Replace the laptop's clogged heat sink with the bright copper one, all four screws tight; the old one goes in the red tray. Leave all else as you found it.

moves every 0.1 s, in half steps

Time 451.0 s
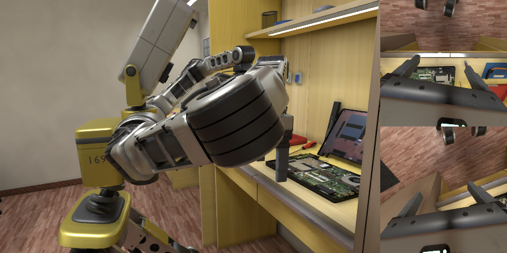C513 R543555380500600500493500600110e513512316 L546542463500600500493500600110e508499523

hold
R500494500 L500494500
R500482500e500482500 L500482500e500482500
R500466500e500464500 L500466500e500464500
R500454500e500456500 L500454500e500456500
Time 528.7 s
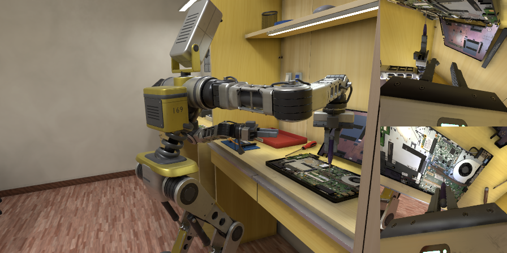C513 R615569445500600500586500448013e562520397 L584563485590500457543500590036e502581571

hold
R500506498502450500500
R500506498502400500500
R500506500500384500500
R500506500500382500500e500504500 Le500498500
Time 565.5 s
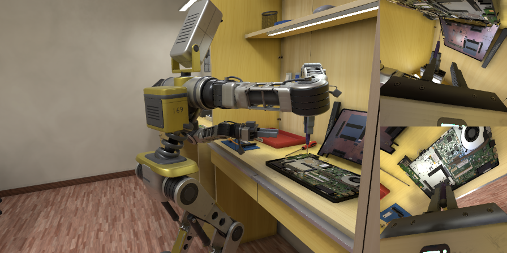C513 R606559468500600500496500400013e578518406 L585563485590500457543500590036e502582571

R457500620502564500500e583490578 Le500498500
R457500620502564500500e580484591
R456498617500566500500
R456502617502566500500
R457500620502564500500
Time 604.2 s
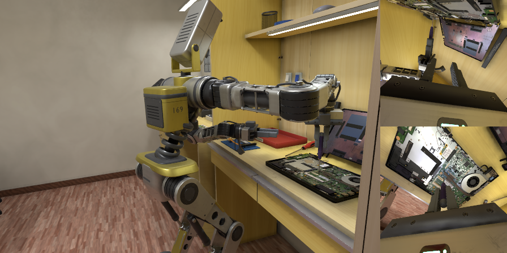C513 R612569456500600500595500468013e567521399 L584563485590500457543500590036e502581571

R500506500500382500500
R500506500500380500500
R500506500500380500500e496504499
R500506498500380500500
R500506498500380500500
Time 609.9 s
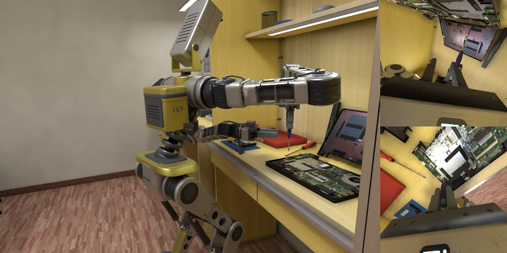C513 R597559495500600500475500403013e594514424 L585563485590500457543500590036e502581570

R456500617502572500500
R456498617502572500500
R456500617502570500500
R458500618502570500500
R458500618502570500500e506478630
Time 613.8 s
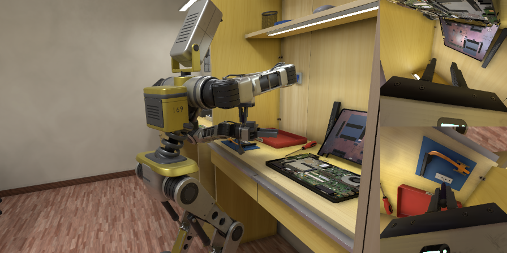C513 R568567568500600500423500563013e596507502 L584563485590500457543500590036e502581570

R523462450500564500500e519468449
R536462422500566500500
R545476399500566500500
R549492388498566500500
R552500384498566502500
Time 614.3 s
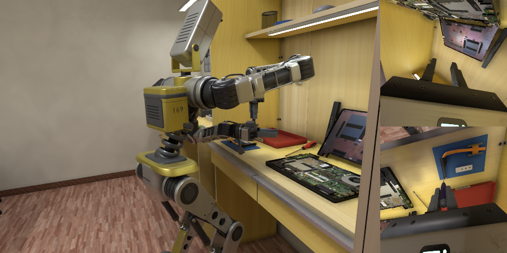C513 R578559546501600500474500597013e604502478 L585563485590500457543500590036e502581571

R552500384500566502500e510502371
R552502382500566500500e496502368
R552502382498566500500
R552500382498566502500
R552500382498566500500
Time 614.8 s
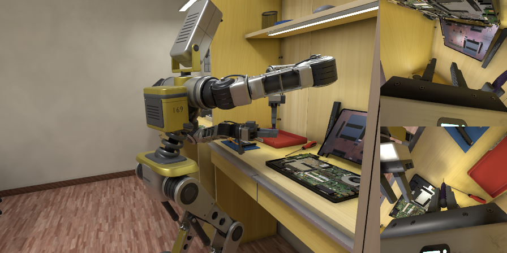C513 R592559514500600501537499593013e602505442 L585563485590500457543500590036e502581571

R552502382498566500500
R554502383498566500500
R555500381498566500500
R555500381498566500500
R555500381498566500500
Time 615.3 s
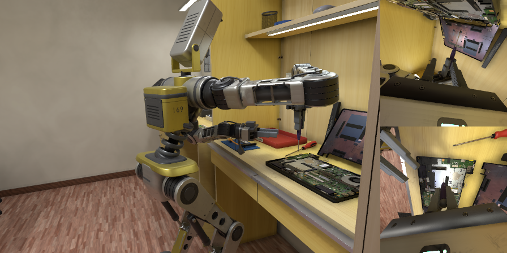C513 R606559481500600501585500553013e585516413 L584563485590500457543500590036e502581571

R554502383498566500500
R552504386498566500500
R550510394498566500500
R539524416498564500500e465522480
R527540442498564500500e474522486
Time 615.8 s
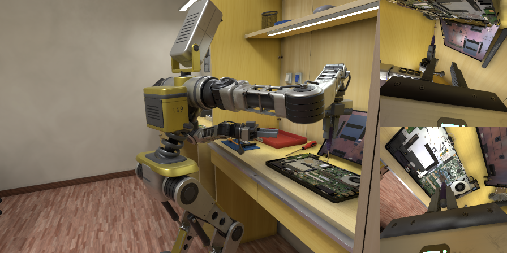C513 R618561455500600500600500499013e571523402 L584563485590500457543500590036e502582571

R518538465500566500500
R511528480500562500500
R504514491498538500500
hold
R500500500
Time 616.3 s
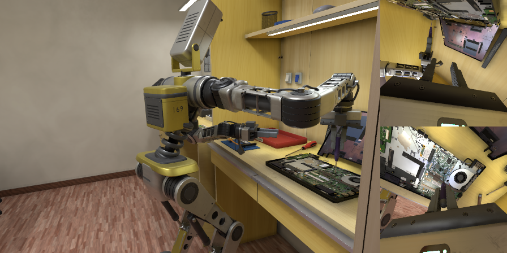C513 R622568448500600500588500453013e569524400 L585563485590500457543500590036e502581570

hold
R500500500500500500500
R500500500500506500500
R500500500500512500500
R500508500
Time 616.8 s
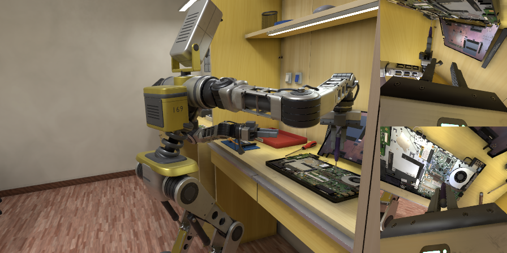C513 R622569448500600500586500448013e568524400 L585563485590500457543500590036e502581570

R500514500
R500510500
hold
hold
hold
hold
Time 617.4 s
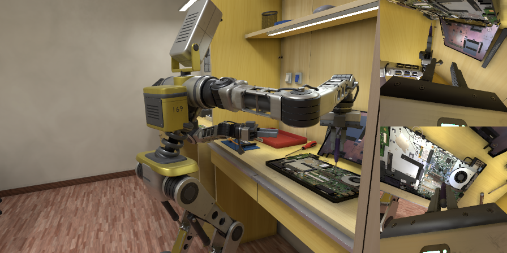C513 R622570448500600499586500448013e568524400 L584563485590500457543500590036e502581570

hold
R500506500502450500500
R500506500502400500500
R500508500500384500500e498504500
R500506500500382500500e500504500
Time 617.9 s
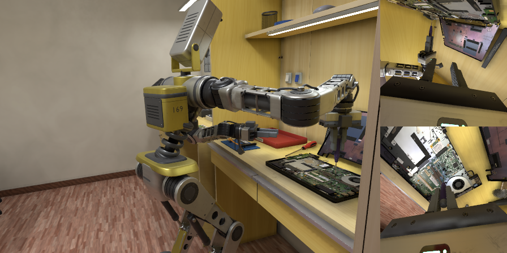C513 R622570448500600500600500493013e568524400 L584563485590500457543500590036e502581570

R500506500500380500500
R500508500500380500500
R500508500500380500500e498500500
R500508500500380502500e498508500
R500508500500380502500
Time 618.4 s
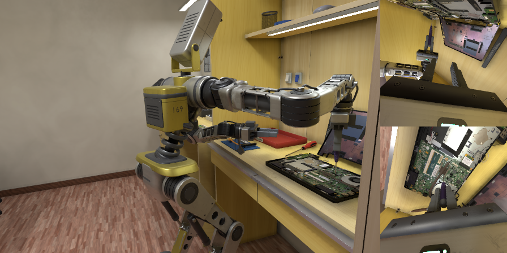C513 R621570448500600499540501592013e568525400 L584563485590500457543500590036e502581570

R500508500502380500500
R500508498502380500500
R500508500500380500500
R502508500500380500500e498506500
R502508500500380500500
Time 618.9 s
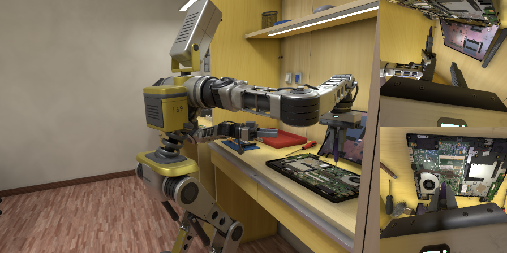C513 R621569448500600500434501576013e568524400 L584563485590500457543500590036e502581570

R502508500502380500500
R500508500502380500500
R500508500500380500500
R500508500500380500500e498504500
R500508500502380500500e498508500
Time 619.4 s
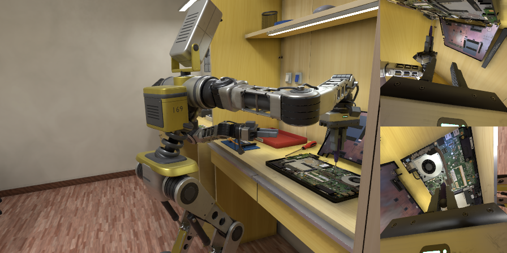C513 R621569448500600499404500474013e568524400 L584563485590500457543500590036e502581570

R502508500502380500500e498506500
R500508500500380500500
R500508500500382500500
R500508500502382500500
R500508500502380500500
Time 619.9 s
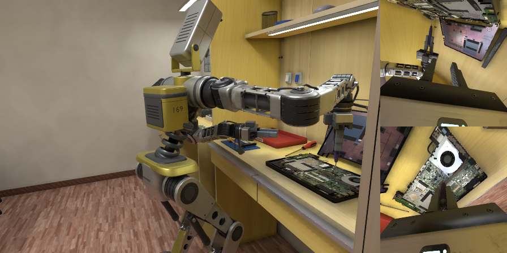C513 R622569448500600500481500402013e568524400 L584563485590500457543500590036e502581570

R500508500500380500500e498504500
R500508500500388500500e498508500
R502508500502430500500
R502506500502474500500
R500502500500494500500
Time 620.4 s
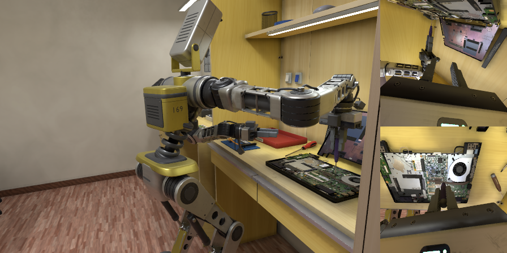C513 R622569448500600500554500416013e568524400 L584563485590500457543500590036e502581570

R500496500500506500500
R500496500500550500500
R500498500500594500500
R500500500500614500500
R500500500500618500500e498506500
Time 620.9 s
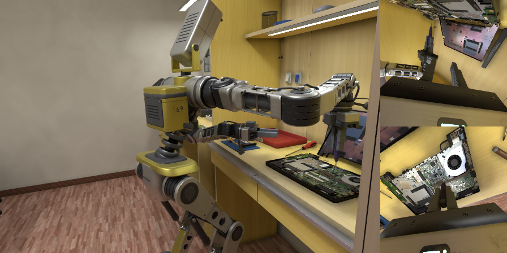C513 R622569448500600500498500400013e568523400 L585563485590500457543500590036e502581570

R500498500500618500500
R500500500500618500500
R500500500500618500500
R500500500500618500500
R500500500500618500500e500502500
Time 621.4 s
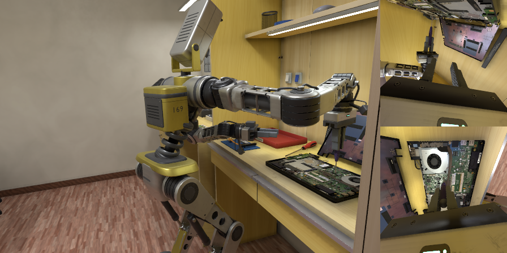C513 R622569447500600500409500458013e568523400 L585563485590500457543500590036e502581570

R500500500500618500500
R500500500500618500500
R500500500500618500500e498504500
R500500500500618500500
R500500500500618500500
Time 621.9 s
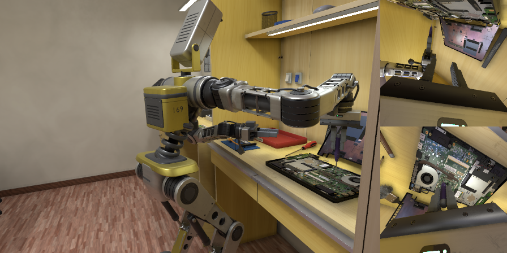C513 R622569447500600500416500555013e568524400 L585563485590500457543500590036e502581570

R498500502500618500500
R500500502500618500500e500502500
R500500500500618500500
R500500500500618500500
R500500500500618500500e498506500
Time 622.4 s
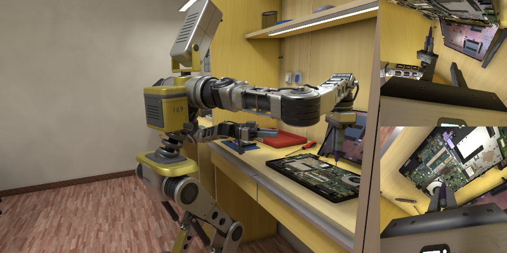C513 R621569448500600499524501597013e568524400 L585563485590500457543500590036e502581570

R502500500502618500500
R500500500500618500500
R500500500500618500500
R500500500500616500500
R500500500500618500500e498508500
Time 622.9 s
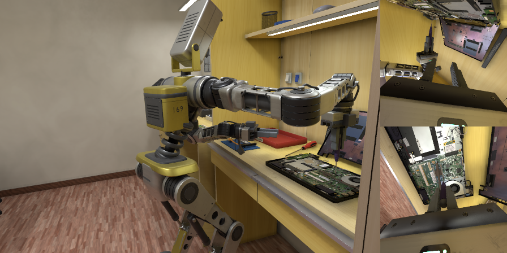C513 R622569448500600500598500521013e568524400 L585563485590500457543500590036e502581570

R500500500500618500500
R500500500500610500500
R500506500500568500500
R500510500500524500500
R500508500
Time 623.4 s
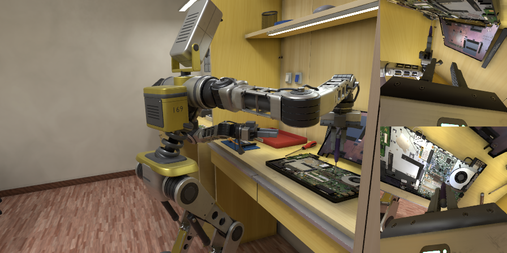C513 R622569448500600500585500448013e568524400 L584563485590500457543500590036e502581570

hold
hold
hold
R500508500500448500500
R500508500500398500500
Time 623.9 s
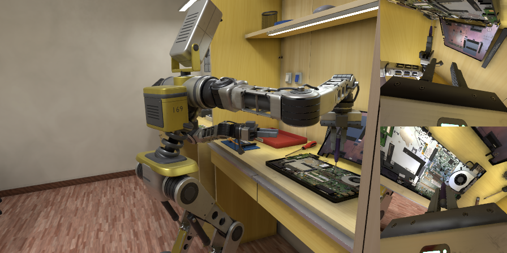C513 R622569448500600500596500471013e568524400 L584563485590500457543500590036e502581570

R500508500500382500500e498506500
R498508500500380500500
R498508500500380500500
R500508498500380500500
R500508498500380500500e498502500
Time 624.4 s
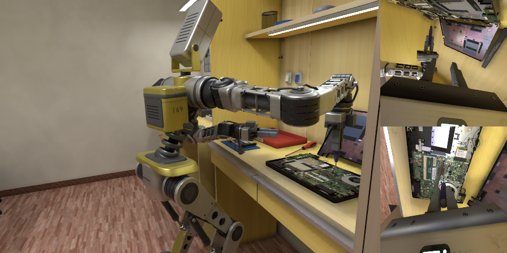C513 R621569448500600500568500573013e568524400 L584563485590500457543500590036e502581570

R500508498500380500500e498506500
R500508498500380500500e498504500
R500508498500380500500e498500500
R500508498500380500500e498500500
R500508498500378500500e498502500
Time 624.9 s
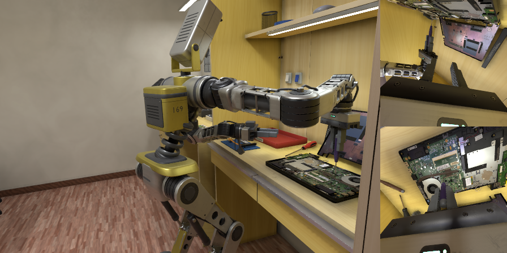C513 R621569447500600500464500593013e568524400 L584563485590500457543500590036e502581570

R500508498500378500500e500498500
R502508498500380500500e498502500
R502508498500380500500
R502508498500380500500
R502508498500380500500
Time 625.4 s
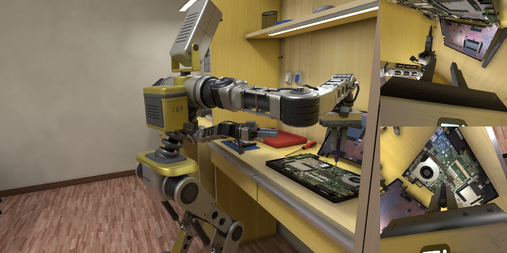C513 R622569447500600500400500508013e568524400 L584563485590500457543500590036e502581570

R502508500500380500500
R500508500500380500500e498506500
R500508500500378500500
R500508500500378500500
R500508500500380500500
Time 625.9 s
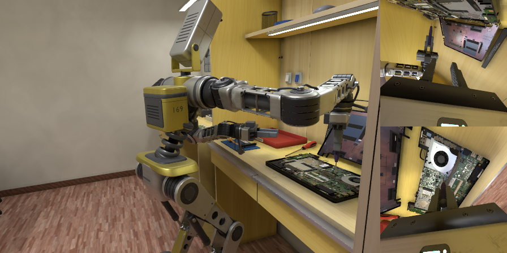C513 R622569447500600500450500413013e568524400 L584563485590500457543500590036e502581570

R500508500500380500500e498504500
R500508500500380500500e500502500
R500508500500380500500e498504500
R500508500500388500500
R500508500500428500500
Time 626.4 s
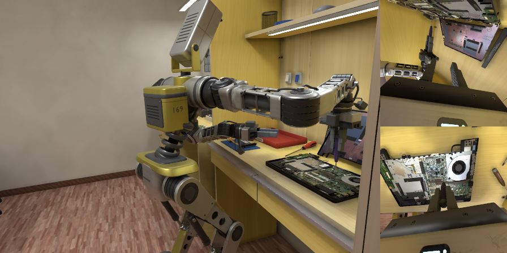C513 R622569448500600500550500413013e568524400 L584563485590500457543500590036e502581570

hold
R500502498
R500496498500506502500
R500496500500548500500
R500498500500592500500
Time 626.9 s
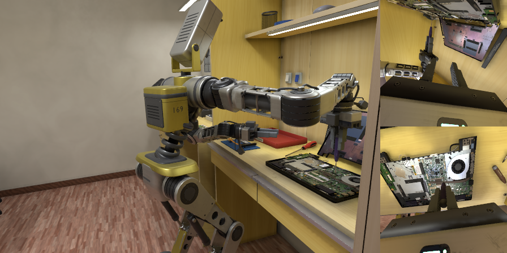C513 R622569448500600500531500405013e568524400 L585563485590500457543500590036e502581570

R500500500500612500500
R502500500500618500500e500502500
R500500500500618500500
R500500500500618500500
R500500500500618500500e498504500
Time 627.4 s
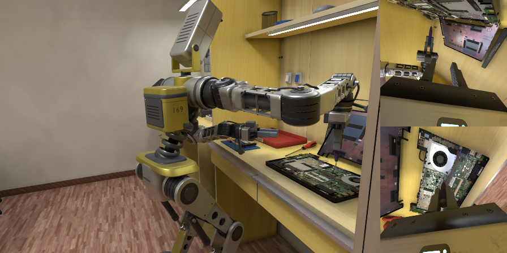C513 R622569447500600500437500423013e568523400 L585563485590500457543500590036e502581570

R500500500500618500500
R500500500500618500500
R498500500500618500500
R500500500500618500500e498506500
R500500500500618500500
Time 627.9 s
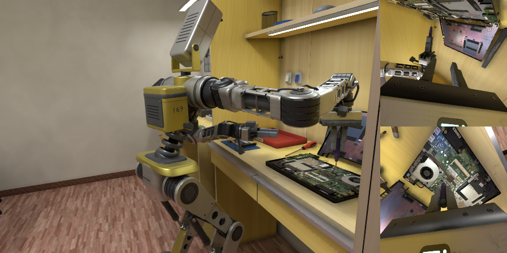C513 R622569448500600500406500534013e568524400 L584563485590500457543500590036e502581570

R500500500500618500500
R498500500500618500500
R500500500500618500500e500504500
R500500500500618500500
R500500500500618500500
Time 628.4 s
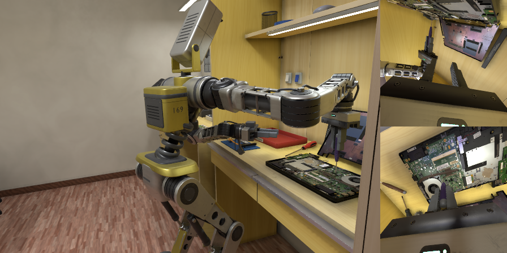C513 R622569447500600499490501600013e568524400 L585563485590500457543500590036e502582571

R500500502502618500500
R500500502502618500500e498504500
R500500500500618500500
R500500500500618500500
R500500500500618500500
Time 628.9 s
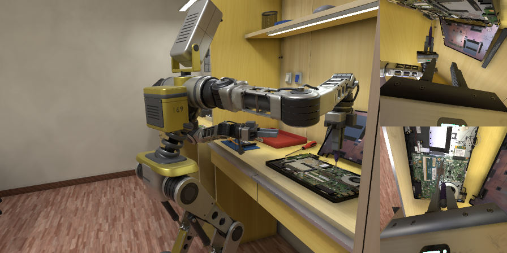C513 R621569448500600500579500561013e568524400 L585563485590500457543500590036e502581570

R500500500500618500500e502506502
R502500500500618500500
R502500500500618500500
R500500500500610500500
R500504500500568500500
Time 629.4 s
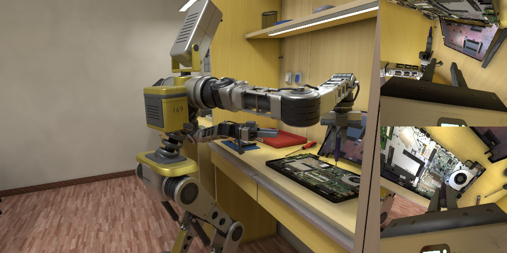C513 R622569448500600500588500452013e568524400 L585563485590500457543500590036e502581570

R500510500500524500500
R500508500
hold
hold
R500508500500448500500
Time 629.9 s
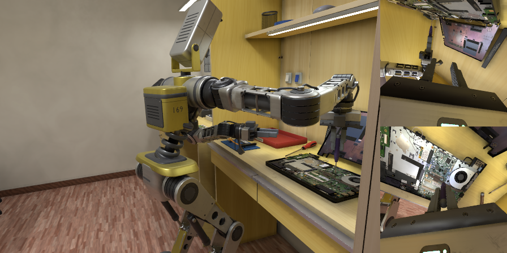C513 R622569448500600500585500448013e568524400 L584563485590500457543500590036e502581570

R500508500500398500500e498504500
R498508500500382500500e498508500
R498508500500382500500e498504500
R498508498500380500500e498502500
R500508498500378502500e500498500
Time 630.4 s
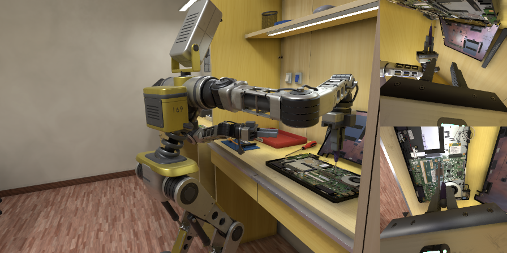C513 R621569448500600500583500556013e568524400 L584563485590500457543500590036e502581570

R500508498500380502500e500498500
R498508498500380500500e498502500
R498508498500380500500e495502497
R500508498500380500500e498500500
R500508498500380502500
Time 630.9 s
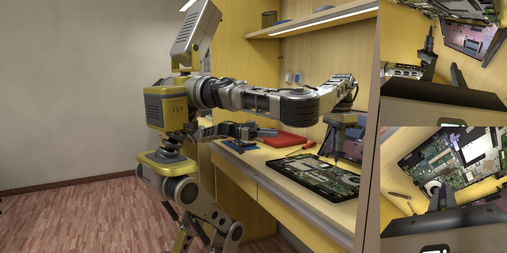C513 R621569447500600500485500599013e568524400 L584563485590500457543500590036e502581570

R500508498500380500500
R500508498500378500500e498504500
R500508498500378500500e498506500
R500508498500380500500e500500500
R500508498500380500500e498502500
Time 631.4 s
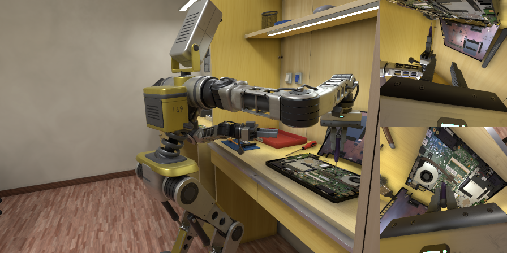C513 R621569447500600500404500529013e568524400 L584563485590500457543500590036e502581570

R500508498500380500500
R500508498500380500500
R500508500500380500500
R502508500498380500500
R502508500500380500500e500502500
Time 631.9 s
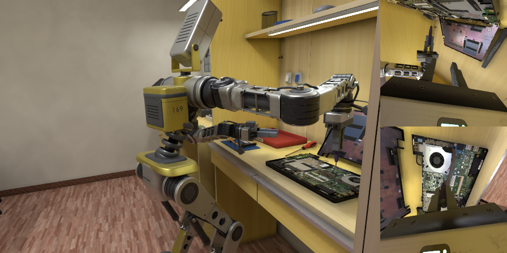C513 R622569447500600500424500435013e568523400 L584563485590500457543500590036e502581570

R500508500500380500500e498508500
R500508500500378500500e500502500
R500508500500378500500
R500508500500380500500
R500508500500388500500e498502500
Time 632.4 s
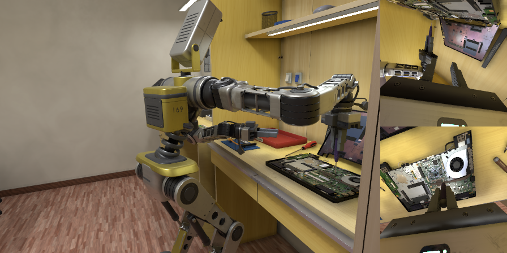C513 R622569448500600500536500407013e568523400 L584563485590500457543500590036e502581570

R500508500500430500500e502508502
R500506500500474502500e500504500
R500502500
R500496500500506500500
R500496500500548500500
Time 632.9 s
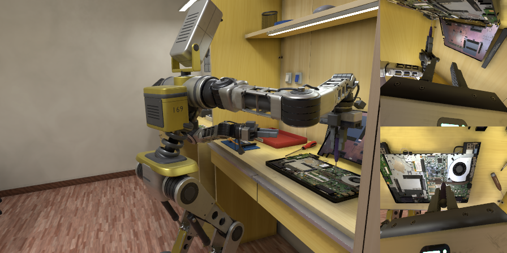C513 R622569448500600500548500412013e568524400 L585563485590500457543500590036e502581570

R500498500500592500500
R500500500500612500500
R500500498500618500500
R500500500500618500500e498506500
R500500500500618500500
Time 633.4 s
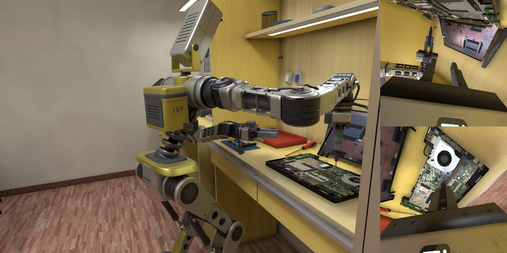C513 R622569448500600500446500416013e568524400 L585563485590500457543500590036e502581570

R500500500500618500500
R498500500500618500500
R498500500500618500500e498506500
R500500500500618500500
R500500500500618500500
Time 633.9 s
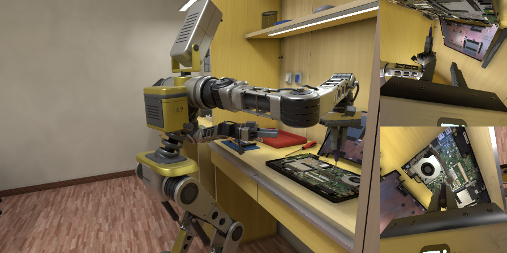C513 R622569447500600500401500513013e568524400 L585563485590500457543500590036e502581570

R500500500500618500500
R500500500500618500500
R500500500500618500500e502506502
R500500500500618500500
R500500500500618500500
